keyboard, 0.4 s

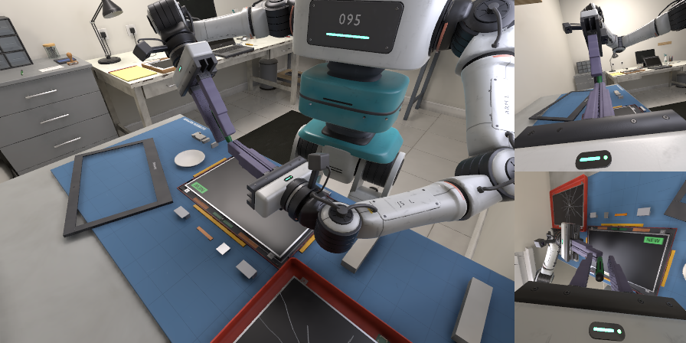R -77 265 480, 42 76 -49, -50 65 58, 36. L -53 289 456, -64 -8 76, 76 0 65, 1. Base. Camera 443, -1 61 79, 100 2 0

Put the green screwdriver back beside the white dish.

R> a28 r51 w32 L> x1
